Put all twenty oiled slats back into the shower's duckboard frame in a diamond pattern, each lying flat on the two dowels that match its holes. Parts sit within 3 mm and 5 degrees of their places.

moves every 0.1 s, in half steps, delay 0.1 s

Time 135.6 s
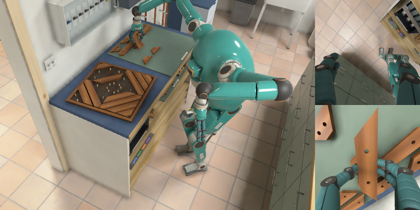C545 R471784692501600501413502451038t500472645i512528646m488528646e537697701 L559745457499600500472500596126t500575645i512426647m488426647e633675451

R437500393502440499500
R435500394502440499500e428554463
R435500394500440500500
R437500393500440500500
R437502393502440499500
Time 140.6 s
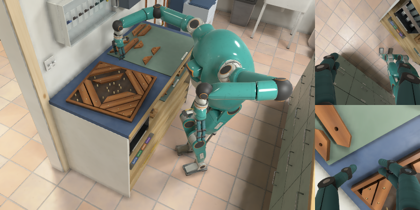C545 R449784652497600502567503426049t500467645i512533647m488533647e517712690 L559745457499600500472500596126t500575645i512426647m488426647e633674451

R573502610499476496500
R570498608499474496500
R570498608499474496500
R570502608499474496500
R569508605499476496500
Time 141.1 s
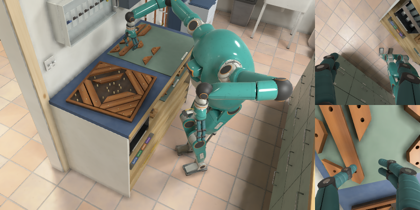C545 R468784682500600501582500443049t500466645i512533647m488533647e537697701 L559745457499600500472500596126t500575645i512426647m488426647e633674451

R563514594499478496500
R545524571499482496500
R527532543499488498500
R512524521
hold
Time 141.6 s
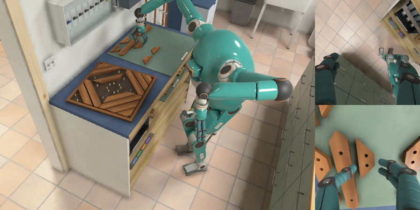C545 R480790701502600500590498457049t500466645i512533647m488533647e543691702 L559745457499600500472500596126t500575645i512426647m488426647e633674451

hold
hold
R499508498500498500500
R499516498
R500518500498498501500
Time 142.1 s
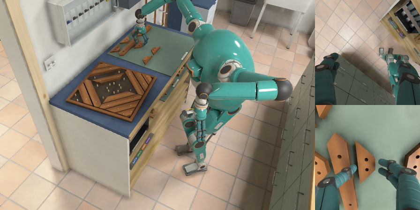C545 R481792701502600500591498458049t500466645i512533647m488533647e542692702 L559745457499600500472500596126t500575645i512426647m488426647e633674451

R500512500
R500510500500500500500
R500510500
hold
Rt500499500
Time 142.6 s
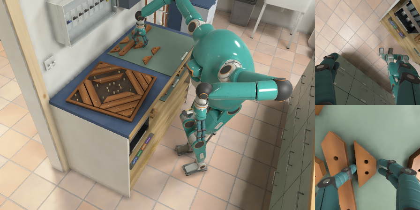C545 R481795701502600499591498459049t500467645i512533647m488533647e541694702 L559745457499600500472500596126t500575645i512426647m488426647e633674451

hold
R500500500
Rt500504500i500496500m500496500
Rt500505500i500495500m500495500
hold
Rt500505500i500495500m500495500
Rt500500501i500499500m500499500
Rt500507498i500495499m500495499
Rt500515495i500489497m500490497
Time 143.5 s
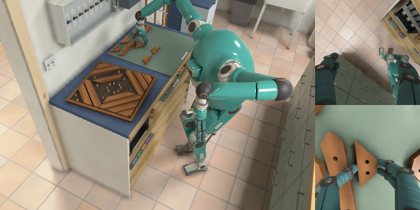C545 R481795701502600499591498458042t500470646i512529647m488529647e541694702 L559745457499600500472500596126t500575645i512426647m488426647e633674451

Rt500521493i500485496m500485496
R500496500t500519494i500485496
R499476498t500519494i500484496m500484496
R496454489500502500500
R486448456501508502500
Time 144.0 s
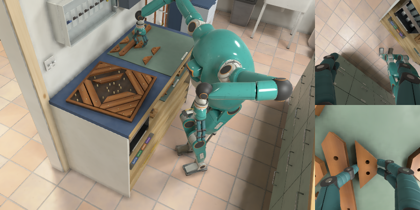C545 R480791701502600499591498458038t500472645i512528646m488528646e543691702 L559745457499600500472500596126t500575645i512426647m488426647e633674451

R474456420501512502500
R465474396501516502500
R461492384501520502500
R459500379501520502500
R459500379501520502500
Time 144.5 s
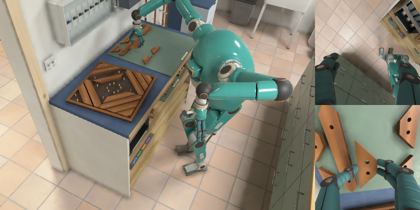C545 R472784676500600500584500446038t500472645i512528646m488528646e536698701 L559745457499600500472500596126t500575645i512426647m488426647e633674451

R459500379501520502500e434556471
R459500379501520502500e427556459
R459500379501520502500e425554449
R460500381501522502500e426550440
R461502378501520502500e427546429
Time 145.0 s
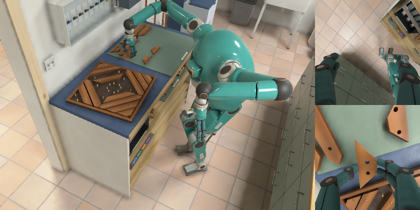C545 R461783644499600501573502431038t500472645i512528646m488528646e517713689 L559745457499600500472500596126t500575645i512426647m488426647e633674451

R461502378503520503500
R459500379503520503500
R459502379501520504500
R459500379501520504500
R460502381501520502500
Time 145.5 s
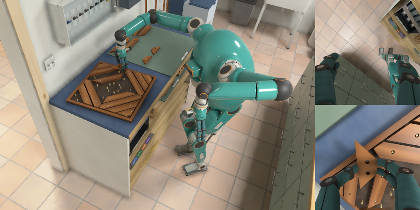C545 R450783611497600503558504419038t500472645i512528646m488527646e499723664 L559745457499600500472500596126t500575645i512426647m488426647e633674451

R462504386501518502500
R465508396503516503500
R474516420503514501500
R484522446501510502500
R491516476
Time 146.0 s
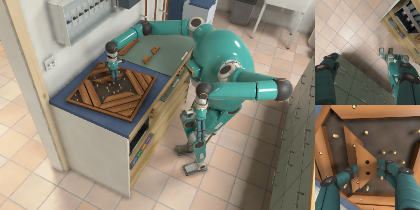C545 R442786584498600506545506411038t500472645i512528646m488527646e492726637 L559745457499600500472500596126t500575645i512426647m488426647e633674451

R497504493
R500500500
hold
hold
R500504500e500494500
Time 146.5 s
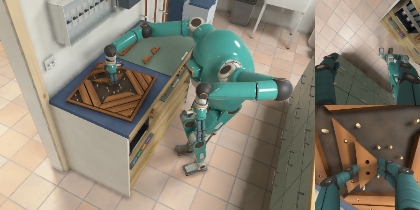C545 R441787582497600506544507411038t500472645i512528646m488527646e492727636 L559745457499600500472500596126t500575645i512426647m488426647e633674451

R499508498497500499500e499498498
R497510499e499502498
R500514500
R500510500
R502508499
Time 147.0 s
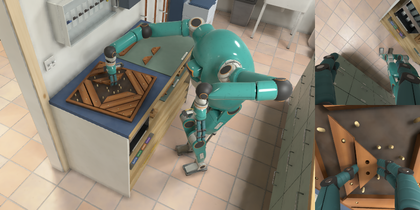C545 R441790582497600504544505410038t500472645i512528646m488527646e492727636 L559745457499600500472500596126t500575645i512426647m488426647e633674451

R500506500
hold
hold
R500500500
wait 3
Rt500515496i500487497m500487497
Rt500506499i500495499m500495499
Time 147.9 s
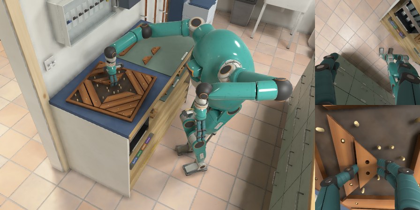C545 R441790582497600505544505411038t500472645i512528646m488527646e492727636 L559745457499600500472500596126t500575645i512426647m488426647e633674451

Rt500499500i500501500m500501500
Rt500498500i500502500m500502500
Rt500497500i500503500m500503500
Rt500497500i500503500m500503500
Rt500497500
Ri500502500m500502500
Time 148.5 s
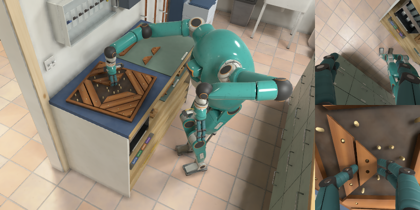C545 R441790582497600505544505411045t500468645i512531647m488531647e492727636 L559745457499600500472500596126t500575645i512426647m488426647e633674451

R500498500
R504484505
R510466515500502500500
R528466545500522500500
R549480574499544498500t500499500
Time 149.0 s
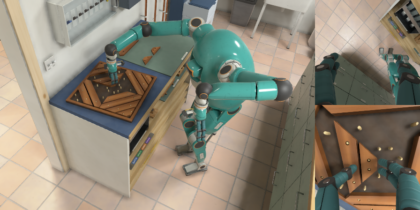C545 R444785586497600505539505408048t500467645i512532647m488532647e493725642 L559745457499600500472500596126t500575645i512426647m488426647e633674451

R558492592497558499500
R559496595497562499500
R561500595499564498500
R562500592499564498500e547482598
R560500593497564499500e555474595
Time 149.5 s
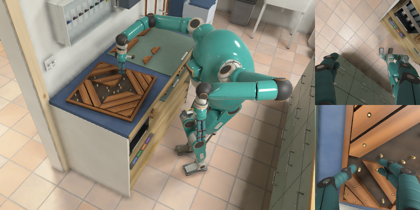C545 R460784611499600504483504402049t500466645i512532647m488532647e503723671 L559745457499600500472500596126t500575645i512426647m488426647e633674451

R561500595497564499500e561468590
R561500595499564498500
R561500595499564498500
R561500595498564501500
R560500593498564501500
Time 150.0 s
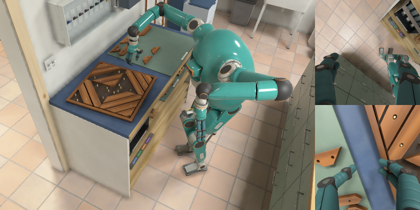C545 R476784637500600501430501428049t500466645i512532647m488532647e522712694 L559745457499600500472500596126t500575645i512426647m488426647e633674451

R560500593498564501500
R560498593500564500500
R560498593500564500500
R560500593498564501500
R559500595498564501500
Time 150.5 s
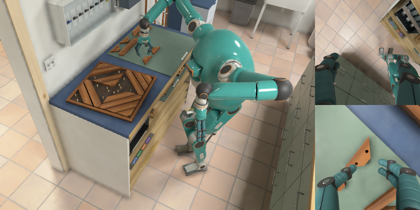C545 R492784662500600500402500480049t500466645i512533647m488532647e544687701 L559745457499600500472500596126t500575645i512426647m488426647e633674451

R558500594501564502500
R559504591501562502500e556436484
R558512587501560502500
R545522569500548500500
R528530547500534500500
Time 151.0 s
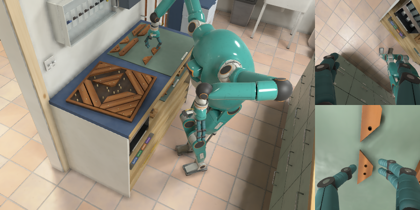C545 R507787685498600500406498534049t500466645i512533647m488532647e556672698 L559745457499600500472500596126t500575645i512426647m488426647e633674451

R515524524500518500500
hold
hold
hold
R499510498502500499500
R499518496
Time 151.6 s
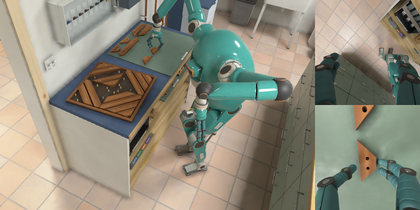C545 R509790688498600500409498542049t500466645i512533647m488532647e555673698 L559745457499600500472500596126t500575645i512426647m488426647e633674451

R497520497502500499500
R497516499
R500512500
R500508500
R500506500
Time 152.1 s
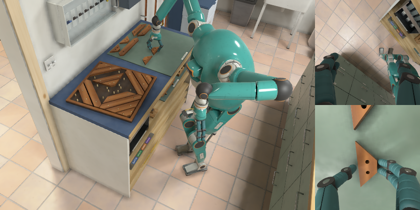C545 R509794688499600501409498542049t500466645i512533647m488532647e553676699 L559745457499600500472500596126t500575645i512426647m488426647e633674451

hold
hold
hold
Rt500508500i500495500m500495500
Rt500510500
Rt500505500i500495500m500495500
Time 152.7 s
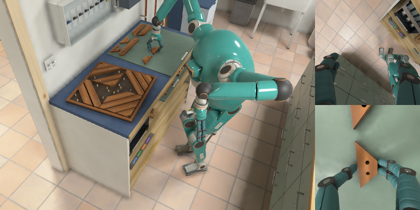C545 R509795688499600501409498542042t500471645i512530647m488530647e553676699 L559745457499600500472500596126t500575645i512426647m488426647e633674451

Rt500499500i500499500m500499500
Rt500507498i500494499m500494499
Rt500515495i500489497m500489497
Rt500521493i500485496m500485496
Rt500519494i500485496
R499488498t500519494i500484496m500485496
R499464496
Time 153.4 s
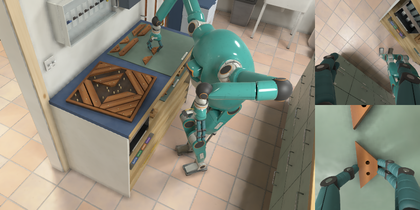C545 R509795688499600501409498542038t500473645i512529646m488528646e553675699 L559745457499600500472500596126t500575645i512426647m488426647e633674451

R489448476500502500500
R473450444499508498500
R459464413499514498500
R451482397499516498500
R446496388497518499500
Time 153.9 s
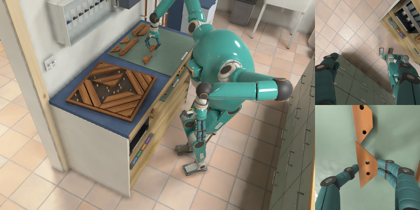C545 R502784674499600501412499548038t500473645i512528646m488528646e551677699 L559745457499600500472500596126t500575645i512426647m488426647e633674451

R445500386497518499500
R445502386499518498500
R445502386499518498500
R445502386497518499500e410612470
R446500388497518499500
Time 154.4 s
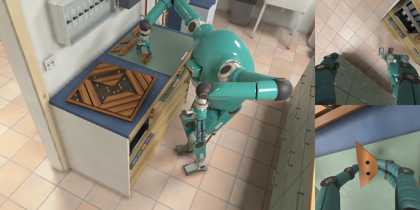C545 R488783643501600499422501562038t500473645i512528646m488528646e529707699 L559745457499600500472500596126t500575645i512426647m488426647e633674451

R446500388498518501500
R447502385500518500500
R447502385499518498500
R447500385497518499500
R447500387498518501500
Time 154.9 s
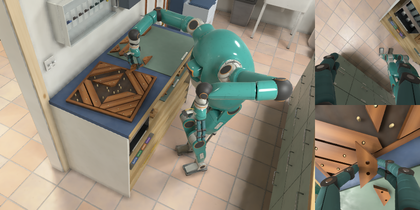C545 R473783612503600498434504575038t500473645i512528646m488528646e507726676 L559745457499600500472500596126t500575645i512426647m488426647e633674451

R447500387498518501500
R445502386498518501500
R445502386496518501500
R448502389496518501500e469500388
R451506397498516501500
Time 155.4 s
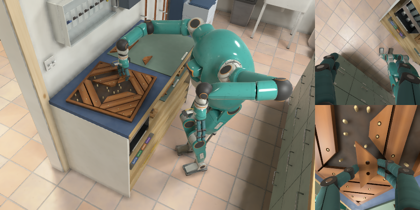C545 R459784582503600495447506585038t500473645i512528646m488528646e494731646 L559745457499600500472500596126t500575645i512426647m488426647e633674451

R457512414499514503500
R471522438499510503500
R483520466498506501500
R491510486
hold
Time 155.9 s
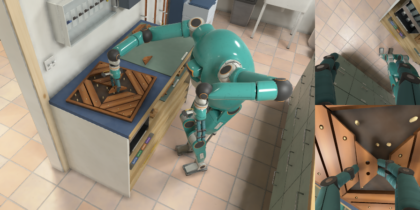C545 R450787564503600495456506589038t500473645i512528646m488528646e493731628 L559745457499600500472500596126t500575645i512426647m488426647e633674451

R501500502499500503500
hold
hold
hold
R497502499
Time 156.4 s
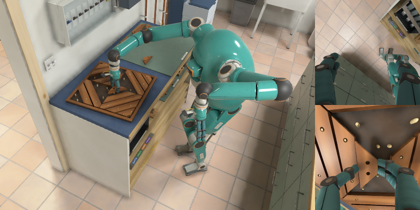C545 R450787564502600494456506589038t500473645i512528646m488528646e493731629 L559745457499600500472500596126t500575645i512426647m488426647e633674451

R497506497501500497500
R496508495
R497510497
R499510498
R500510500
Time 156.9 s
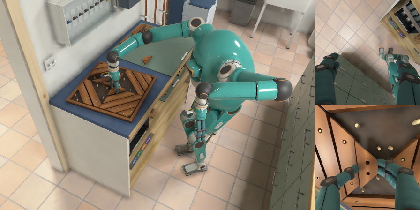C545 R450790564503600495456506589038t500473645i512528646m488528646e493732627 L559745457499600500472500596126t500575645i512426647m488426647e633674451

R500508500
hold
R500504500
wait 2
R500500500
hold
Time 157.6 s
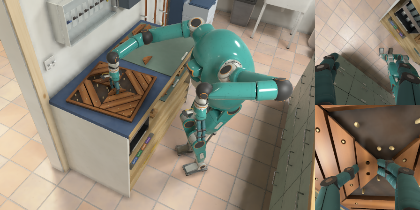C545 R450790564503600494456506589038t500473645i512528646m488528646e493732627 L559745457499600500472500596126t500575645i512426647m488426647e633674451

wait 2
Rt500512497i500490498m500490498
Rt500503500i500498500m500498500
Rt500499500i500501500m500501500
Rt500498500i500502500m500502500
Rt500497500i500503500m500503500
Rt500497500i500503500m500503500
hold
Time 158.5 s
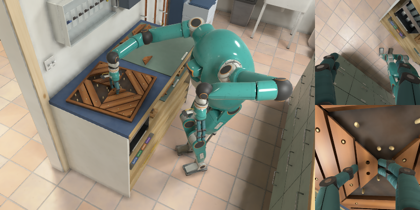C545 R450790564503600494456506589045t500470645i512532647m488532647e493732627 L559745457499600500472500596126t500575645i512426647m488426647e633674451

Rt500498500i500501500m500501500
R501494502t500498500
R499476509
R499464526500498500500
R505470564502492499500t500499500
R508484602502486499500
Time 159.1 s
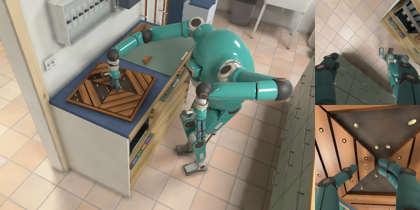C545 R450785568503600495454506589048t500467645i512533647m488533647e493730634 L559745457499600500472500596126t500575645i512426647m488426647e633674451

R507492623502482499500
R509498627502480499500
R509500627503480501500e529484607
R509500627503480501500e534478603
R508500629502480499500
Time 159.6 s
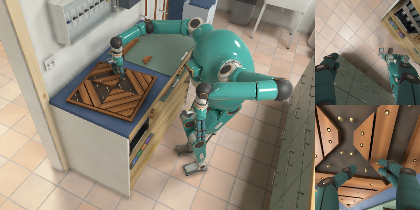C545 R452783601502600497440504580049t500467645i512533647m488533647e500728663 L559745457499600500472500596126t500575645i512426647m488426647e633674451

R509502629502480499500
R507498628501482502500
R509500627503480501500
R509500627503480501500
R509500627502480499500
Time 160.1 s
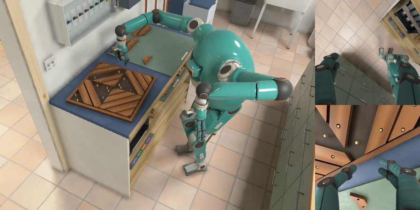C545 R454784635501600499426502567049t500467645i512533647m488533647e513721685 L559745457499600500472500596126t500575645i512426647m488426647e633674451

R509500627503480501500
R507498628501480502500e552456547
R509498627501480502500
R508502625501482502500
R508510619503482501500
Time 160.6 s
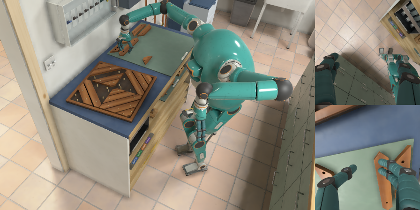C545 R457784670500600500415500553049t500467645i512533647m488533647e527711697 L559745457499600500472500596126t500575645i512426647m488426647e633674451

R506516607503482501500
R504526575501486502500
R503530544501492502500
R503518518
R500506506
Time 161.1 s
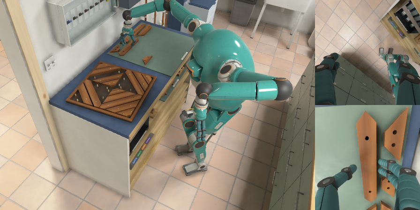C545 R458790691499600501409499542049t500467645i512533647m488533647e530711700 L559745457499600500472500596126t500575645i512426647m488426647e633674451

hold
hold
R502510499
R503520501500498500500
R501520502
R500516500
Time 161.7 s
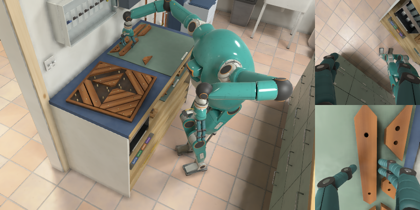C545 R458792691499600501409498542049t500467645i512533647m488533647e530712700 L559745457499600500472500596126t500575645i512426647m488426647e633674451

R499514498
R500512500
hold
hold
hold
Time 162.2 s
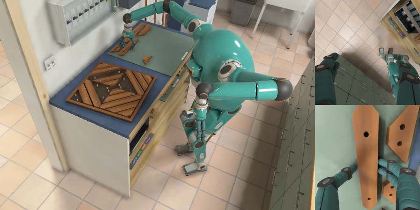C545 R458795691499600501409498542049t500467645i512533647m488533647e530713699 L559745457499600500472500596126t500575645i512426647m488426647e633674451

Rt500504501i500495500m500495500
hold
Rt500505500i500495500m500495500
Rt500505500i500495500m500495500
Rt500501500i500499500m500499500
Rt500508498i500494499m500495499
Rt500516495i500489497m500489497
Rt500521493i500485496m500485496
R499488498m500485496
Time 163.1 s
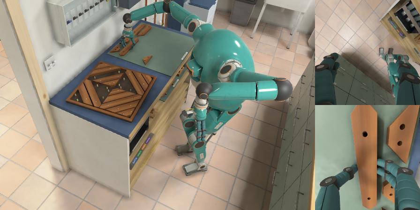C545 R458795691499600501409498542039t500471645i512527647m488527646e530713699 L559745457499600500472500596126t500575645i512426647m488426647e633674451

R499466498t500520494i500484496m500484496
R494450477500504500500
R488448440500512500500
R478460408500520500500
R470480390500524500500
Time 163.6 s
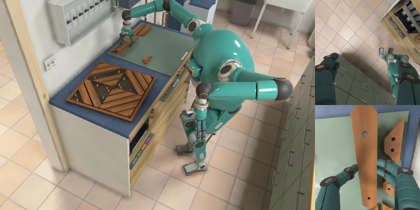C545 R456784680498600501413498549038t500472645i512527647m488527647e528711698 L559745457499600500472500596126t500575645i512426647m488426647e633674451

R463494384500526500500e444534459
R457500384500526500500e437536446
R451500386500526500500
R447500387500526500500
R449502387500526500500
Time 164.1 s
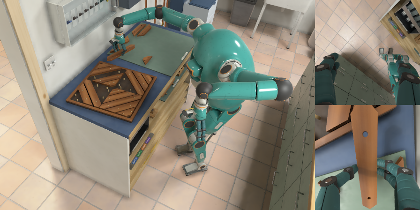C545 R444783649499600501427499569038t500472645i512527647m488527647e511721682 L559745457499600500472500596126t500575645i512426647m488426647e633674451

R453500385499526503500
R457500386499526503500
R459500385500524500500
R460502387500524500500
R462506392501524502500
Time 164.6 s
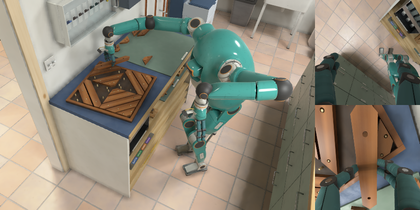C545 R432784618500600501445499584038t500472645i512527647m488527647e497727656 L559745457499600500472500596126t500575645i512426647m488426647e633674451

R469512411501520502500
R478518436501514502500
R487518464501508502500
R495510487
R499502498
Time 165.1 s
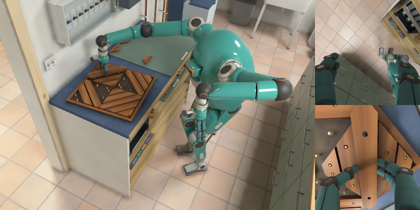C545 R427787603499600502456498590038t500472645i512527647m488527647e493728639 L559745457499600500472500596126t500575645i512426647m488426647e633674451

hold
hold
R498502501
R499506503501502497500
R499510503
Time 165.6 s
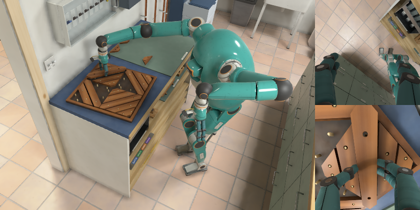C545 R427788603500600502456498590038t500472645i512527647m488527647e493728638 L559745457499600500472500596126t500575645i512426647m488426647e633674451

R500508500501500497500
R500508500
R499506498
R500504500
hold
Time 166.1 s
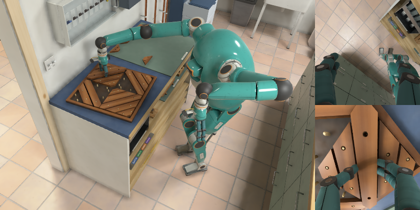C545 R427790603501600502456498590038t500472645i512527647m488527647e493728636 L559745457499600500472500596126t500575645i512426647m488426647e633674451

hold
R500504500t500510498i500492498m500492498
Rt500501500i500499500m500499500
Rt500498500i500501500m500501500
Rt500497500i500502500m500502500
Rt500496500i500504500m500503500
Rt500496500m500503500
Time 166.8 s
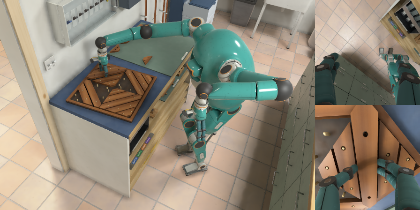C545 R427790603501600502456498590043t500470645i512529647m488530647e493728636 L559745457499600500472500596126t500575645i512426647m488426647e633674451

Rt500496500i500504500
Rt500496500
Rt500496500i500503500
Rm500501500
Rt500497501i500503501
Rm500502500
Ri500502500
Rm500501500
Ri500501500
R501492504t500499501i500499500
R502474510e496482518
